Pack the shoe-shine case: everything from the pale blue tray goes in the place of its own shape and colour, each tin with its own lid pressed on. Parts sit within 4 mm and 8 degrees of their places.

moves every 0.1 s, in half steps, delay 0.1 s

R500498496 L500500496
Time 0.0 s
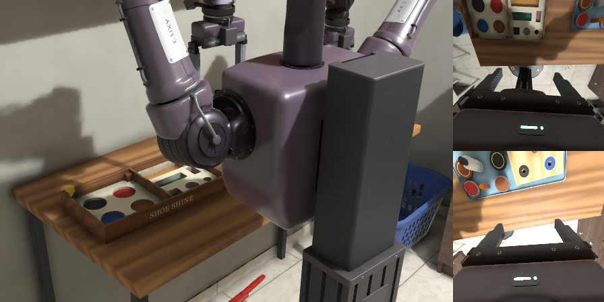C526 R576626634500600499578500563110e615542569 L497599545500600500578500563110e464525470

L495502490500496500500
L485506479500490500500
L474510466500484500500
L465514451500476500500e452518474
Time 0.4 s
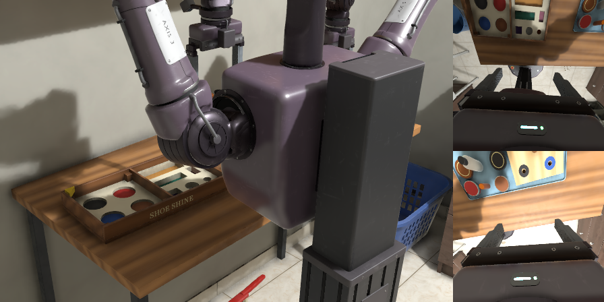C526 R576626634500600499578501563110e615542569 L495600543500600500574500567110e462525469

L460516443500470500500e433530477
L458518441500470500500e436534475
L458518441500470500500e448530464
L458518441500468500500
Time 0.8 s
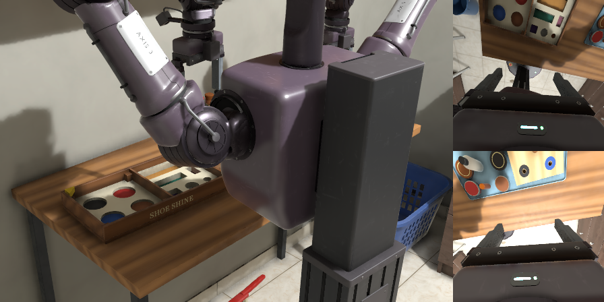C526 R576626634500600499578501563110e615542569 L484605529500600500555500583110e446533460

L460518443500470502500
R500498498 L464516449500474502500
L471512460500480500500
L480510470498486500500
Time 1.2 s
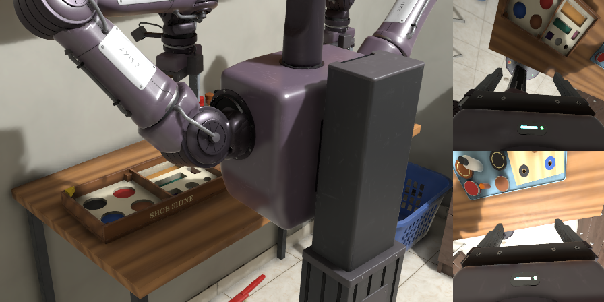C526 R576626634500600499578501563110e615542569 L477609519500600501537499593110e440539449

L489506481498492500500
L497500492500496500500
hold
hold
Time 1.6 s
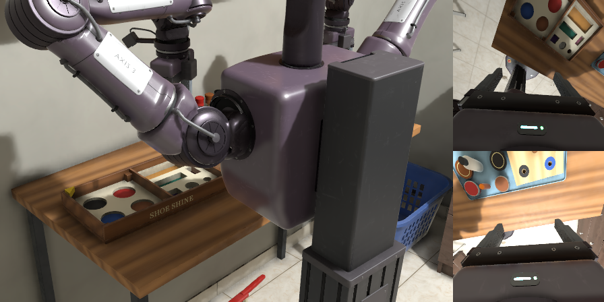C526 R576626634500600499578501563110e615542569 L475609517500600500533500594110e439540448

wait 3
L498500494
hold
hold
L500498498
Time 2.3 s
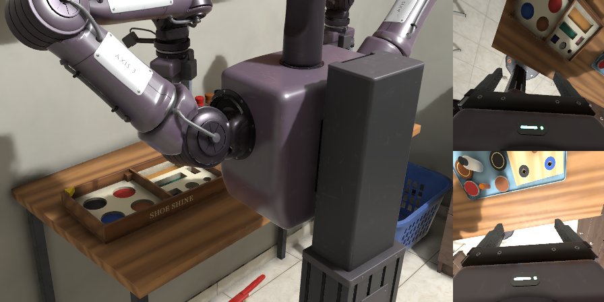C526 R576626634500600499578501563110e615542569 L475609516500600500533500594110e439541447

hold
hold
R506498498
R518498499502498500500
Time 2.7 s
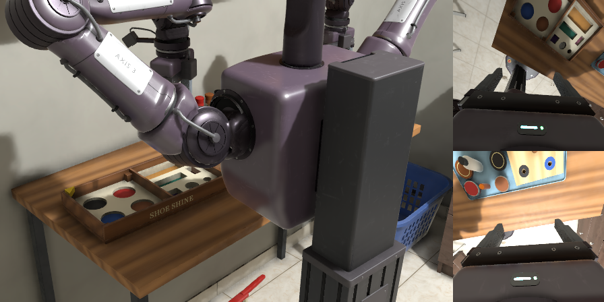C526 R577626634500600499578501563110e615542569 L475609516500600500533500594110e439540447

R532498502504494498500
R550498504506490498500
R566500505508488497500
R578504502508488497500
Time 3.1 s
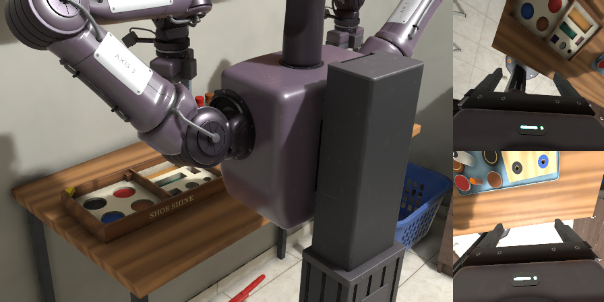C526 R587626636501600504573497568110e619543565 L475609516500600500533500594110e439540447

R590508499506484496500e534514470
R599514493506482494500e538520469
R601522485504480494500e541524465
R602530475502478494500e541528465
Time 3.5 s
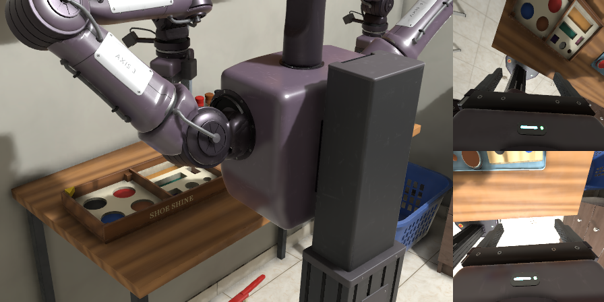C526 R609630635503600508563492577110e628547557 L475609516500600500533500594110e439541447

R600540469500476494500e541532463
R593550463498474496500e541536465
R581558456498472498500e539540467
R570564451496472498500e536544469
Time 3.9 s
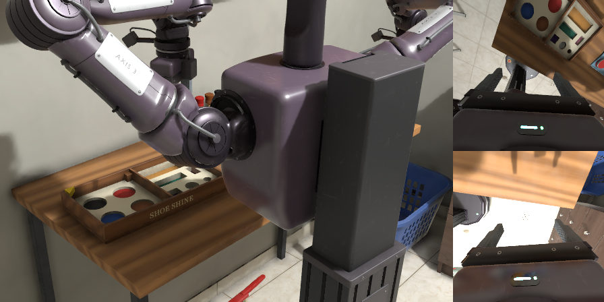C526 R630641627503600509546491588110e637555548 L475609516500600500533500594110e439541447

R558566450494472498500e532544474
R546566451492472499500e526540478
R534564452494474500500e524544480
R523560458494476502500e519540483
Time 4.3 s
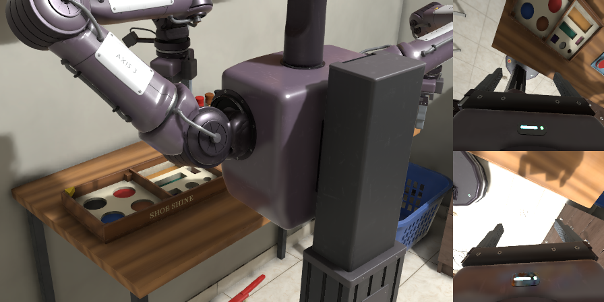C526 R640655618502600505528495596110e642562544 L475609516500600500533500594110e439541447

R515552463494478502500e515532489
R508542469494482502500e513528491
R504530476496486502500e508520495
R501518486498492500500e504512496
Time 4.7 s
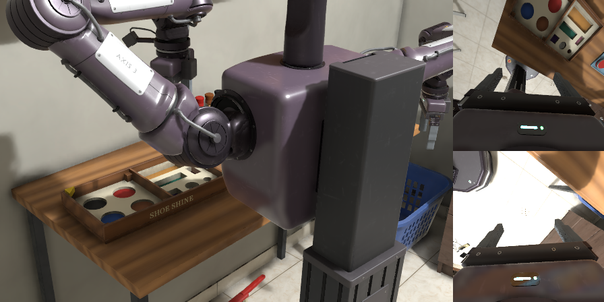C526 R643666611500600500513500599110e646570541 L475609516500600500533500594110e439541447

R501506492500496500500
hold
hold
hold
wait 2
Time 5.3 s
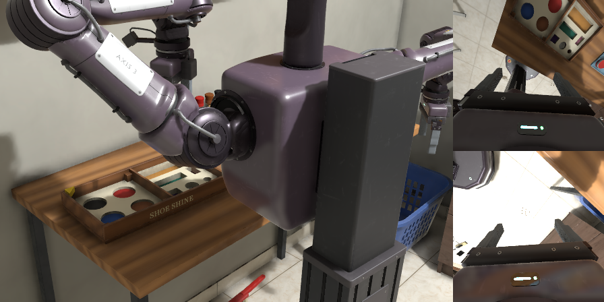C526 R643667610500600500510500600110e647572540 L475609516500600500533500594110e439541447

R498496496
hold
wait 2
R500494498 L500496496
R500482498e500486502 L500484496e504480498
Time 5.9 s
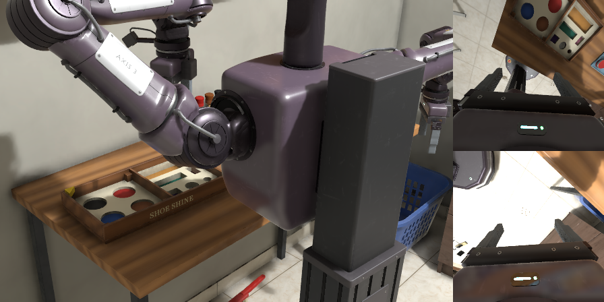C526 R643667610500600500510500600110e647572540 L475609516500600500533500594110e439541447

R500468498e502470502 L498470496e502464500
R500458496e500458502 L498458496e500456502
R500450496e498456500 L500450498e504454502
R500446498e498456500 L500448498e506454500
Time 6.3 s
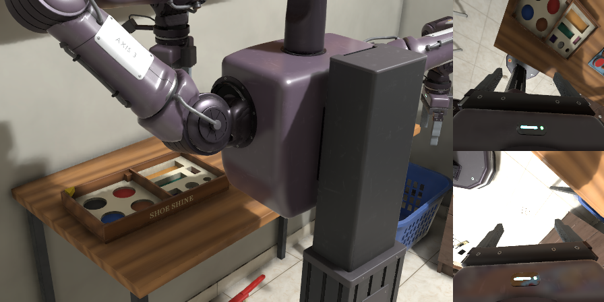C526 R643658609500600500510500600110e647563539 L475600516500600500533500594110e440532447

R500454498e500458502 L500454496e502458502
R500456498e500460502 L500458496e502458502
R498458498e500460502 L498460498e502458502
R498458496e500460502 L498460498e500458502
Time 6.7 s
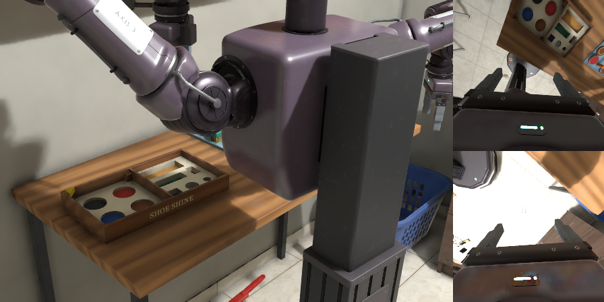C526 R643648610500600500510500600110e646554539 L475590516500600500533500594110e440522447

R500460496e500460502 L500460496e500458502
R500458498e500460502 L500460496e500458502
R500460498e500460504 L500460496e500460504
R500468498e500464504 L500468496e496462504
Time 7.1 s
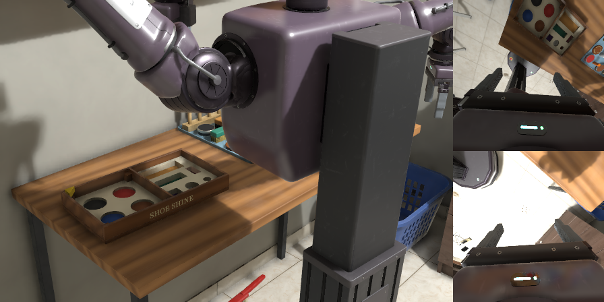C526 R643639610500600500510500600110e646545540 L475581516500600500533500594110e440513447

R500482496e502476504 L498484498e496474504
L498496498
R498498498
L500498496
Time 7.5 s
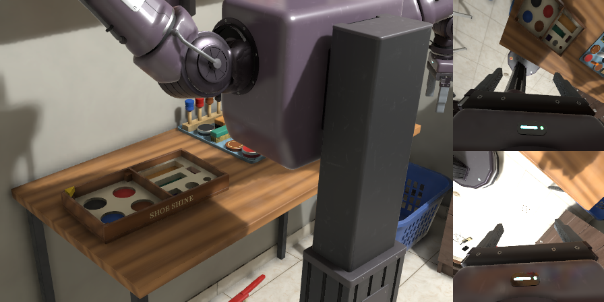C526 R643637609500600500510500600110e647541540 L475579516500600500533500594110e439510447

hold
hold
B500499502
B499496509
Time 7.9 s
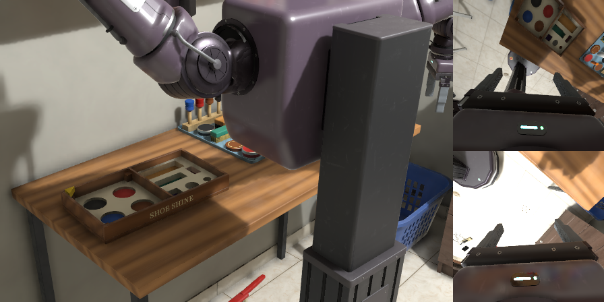C526 R643637610500600500510500600110e647541540 L475579516500600500533500594110e440510447

B497493519
B496489530
B495484539
B495481547
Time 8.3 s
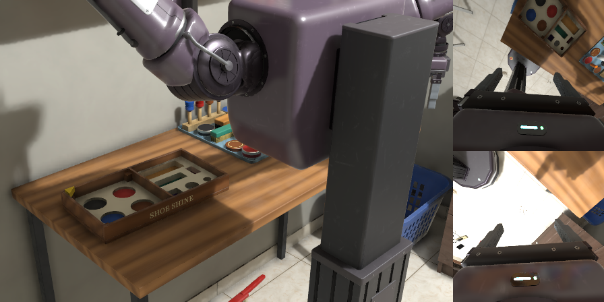C526 R638637618500600500503500600110e646542546 L477579513500600500526500596110e445510443

B494478554
B493476561
B492473568
B492471572
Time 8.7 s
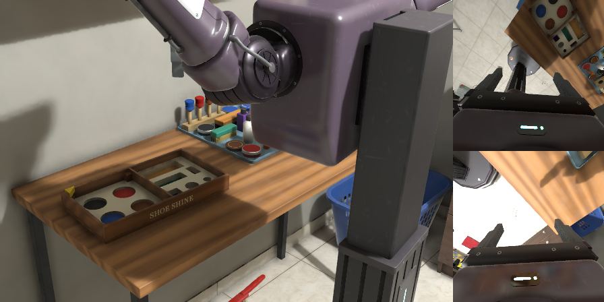C526 R619637640500600500482500598110e642542574 L483579504500600500506500600110e468510428

B492470575
B492470577
B492469578
B492469577
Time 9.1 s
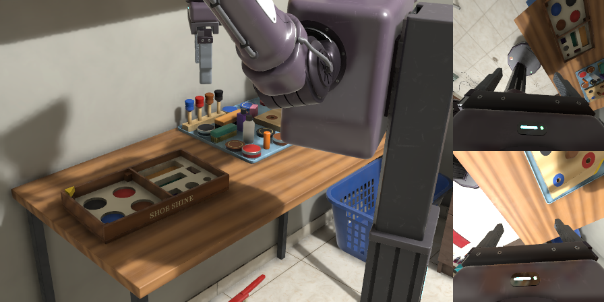C526 R597637658500600500462500593110e634542594 L492579497500600500485500599110e489510420

B492470575
B492471573
B493473568
B493476562
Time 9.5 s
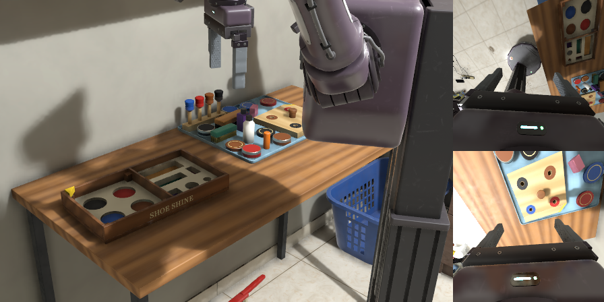C526 R564637673500600500440500580110e614541624 L504579490500600500460500592110e524510415

B494479555
B495481548
B495484539
B496488530
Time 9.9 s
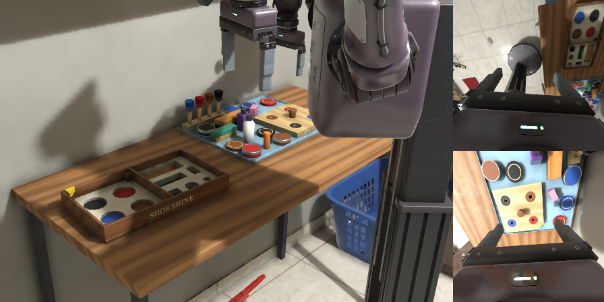C526 R543637677500600500428500570110e600541637 L511579488500600500447500585110e543510417

B497492521
B499496511
hold
hold
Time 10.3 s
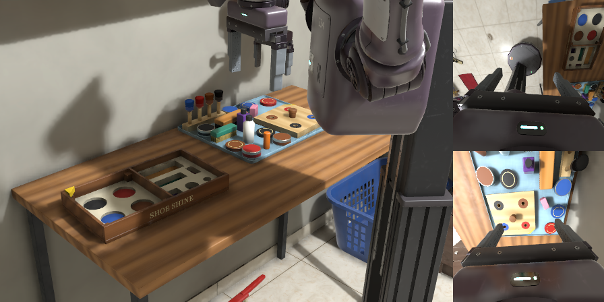C526 R538637678500600500426500567110e596541640 L513579487500600500444500583110e548510417

hold
hold
hold
R502484504502500502460
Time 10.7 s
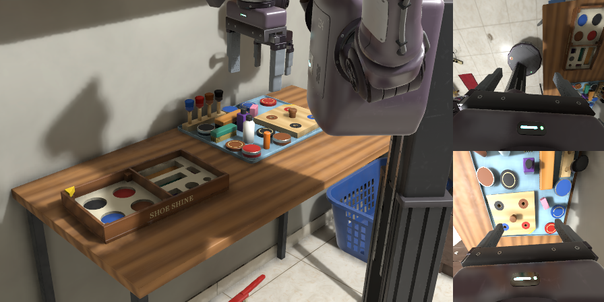C526 R538637678500600500426500567110e596541640 L513579487500600500444500583110e548510418

R501474508504500504460
R502490526505500508460
R501518546509500513500
R500542560509502513500
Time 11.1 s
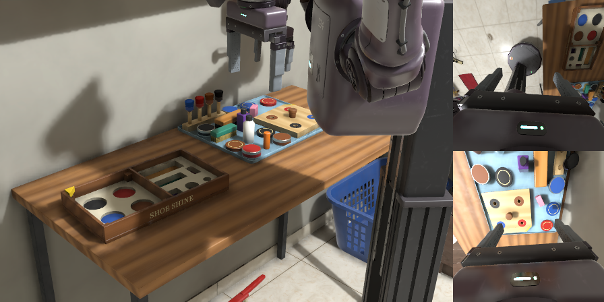C526 R537635683495600503426494567103e597541639 L513579487500600500444500583110e548510418

R501556568507502511472
R503562570
R503564566
R503562564500502498500
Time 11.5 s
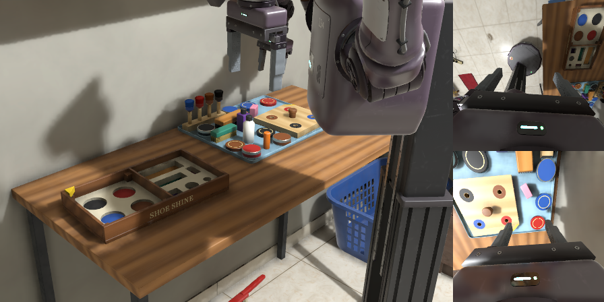C526 R537650700489599507427488567070e590548645 L513579488500600500444500583110e548510418

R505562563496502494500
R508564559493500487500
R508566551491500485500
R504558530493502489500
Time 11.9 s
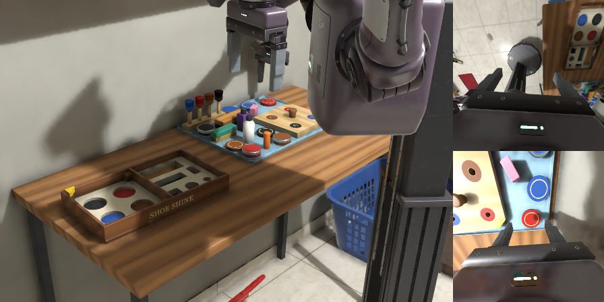C526 R538665713497600501427497568068e570558652 L513579487500600500444500583110e548510417

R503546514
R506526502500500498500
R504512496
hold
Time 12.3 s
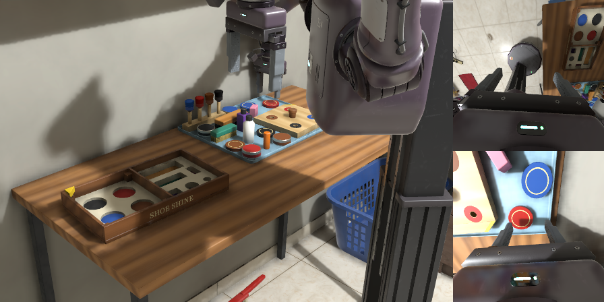C526 R538672715500600499427500568068e563562653 L513579487500600500444500583110e548510417

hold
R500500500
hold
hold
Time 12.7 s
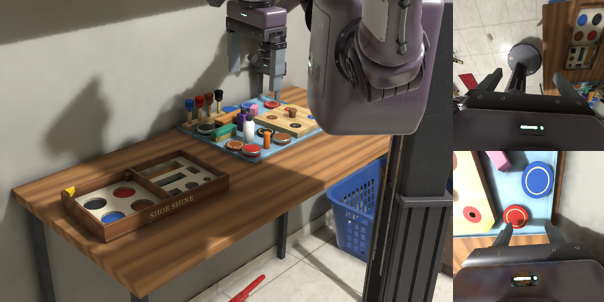C526 R538673715500600500427500568068e562563653 L513579488500600500444500583110e548510417

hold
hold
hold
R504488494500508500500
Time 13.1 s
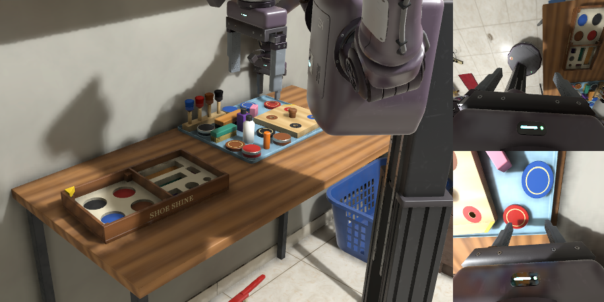C526 R538673715500600500427500568068e562563653 L513579487500600500444500583110e548510417

R507482490500516500500
R509484487500526500500
R511488483500534500500
R511492483500536500500
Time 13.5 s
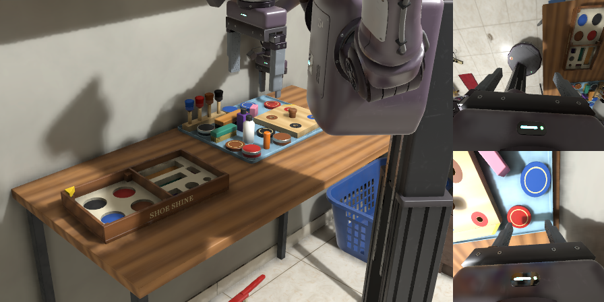C526 R540670713500600500441500581068e567560653 L513579487500600500444500583110e548510417

R509494485500536500500
R507496484500536500500e524504500
R507496484500536500500
R507496488500536500500
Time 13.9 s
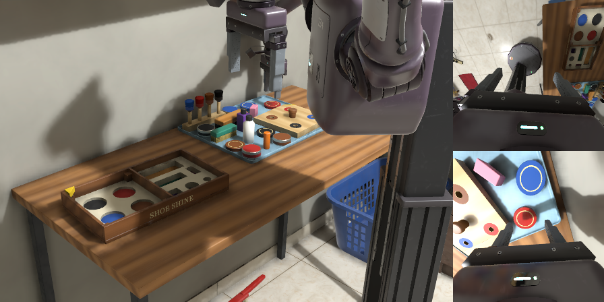C526 R541669710500600500466500594068e572560652 L513579487500600500444500583110e548510417

R505500490500534500500
R503502492500528502500
R502506494500520500500
R500510496
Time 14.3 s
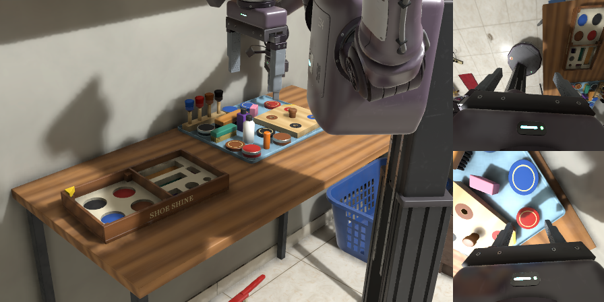C526 R542670709500600500486500599068e574561652 L513579487500600500444500583110e548510417

R500510498
R502506498
hold
hold
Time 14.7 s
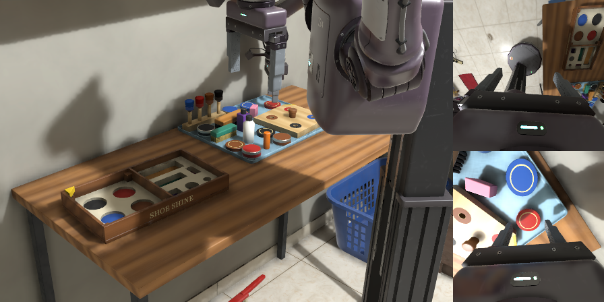C526 R542672708500600500488500599068e573562652 L513579487500600500444500583110e548510417

hold
hold
R500510498
R500520498502502502500
R500524498
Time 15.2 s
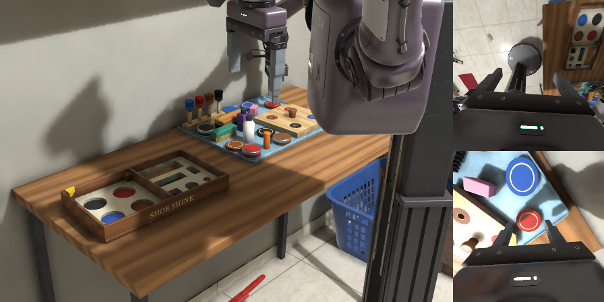C526 R542675708500600500489500599068e572562652 L513579487500600500444500583110e548510417

R502522498
R502514498
R502508498
hold
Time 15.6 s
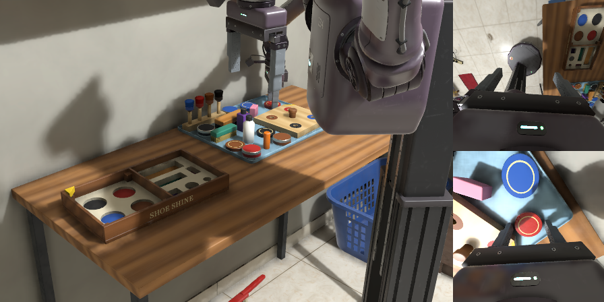C526 R542678708499600500489499599068e570563653 L513579487500600500444500583110e548510417

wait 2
R502498498500500500460
R502498498500500500460
R500498498500500500460
R500498498500500500460
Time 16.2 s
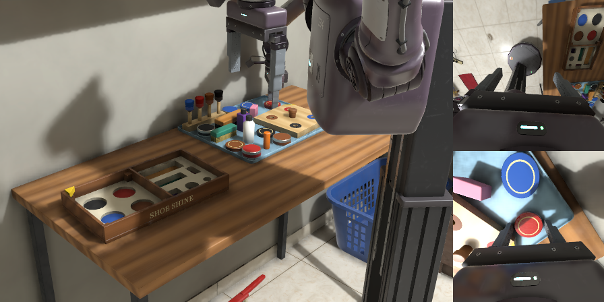C526 R542679708499600500489500599059e570564653 L513579487500600500444500583110e548510417

R502498498500500500490
R502498498500500500490
R502488498500500500490
R502468498
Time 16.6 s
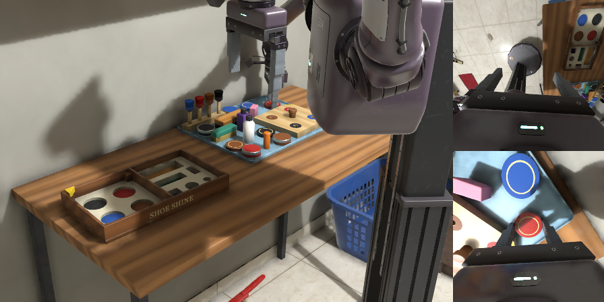C526 R542679708500600500489500599058e570564653 L513579487500600500444500583110e548510417

R503448492
R499432482
R491436459
R481454428
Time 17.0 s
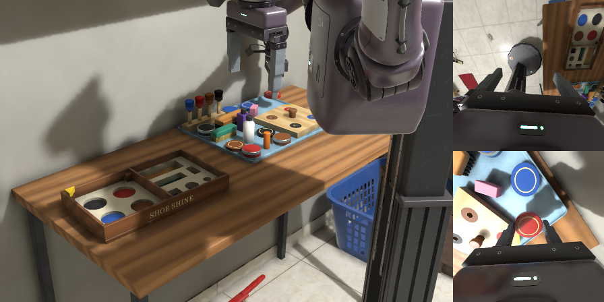C526 R541665704500600501489499599058e579558651 L513579487500600500444500583110e548510417

R475470408e556488480
R473476402
R473478400
R475478402
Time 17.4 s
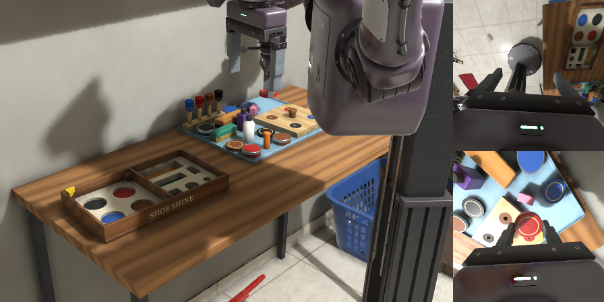C526 R535660686500600501489499599058e588556647 L513579487500600500444500583110e548510418

R473478402
R473478402e521506491
R473478402e514510495
R473480400
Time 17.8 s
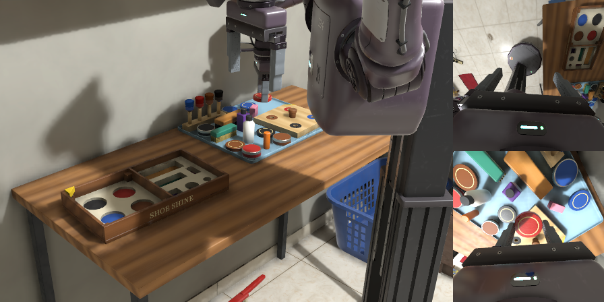C526 R528655661500600501489499599058e594556644 L513579487500600500444500583110e548510418

R473482400
R473484402e483494509
R475488402e471490514
R473490400
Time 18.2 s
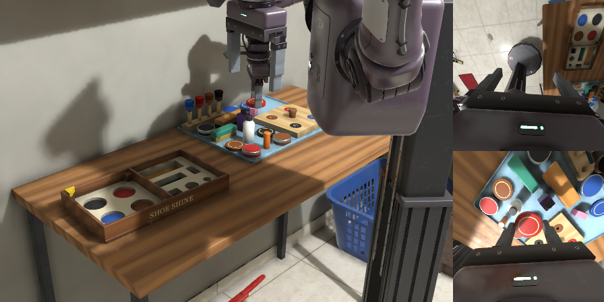C526 R522652639500600501489499599058e590555646 L513579487500600500444500583110e548510418

R473492400
R473498400
R478520412
R485552437
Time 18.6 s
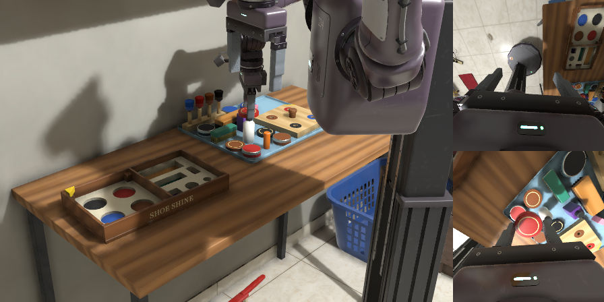C526 R516653618500600501489499599058e576558651 L513579487500600500444500583110e548510418

R491566461
R497564484
R502548496500500502500
R504526500
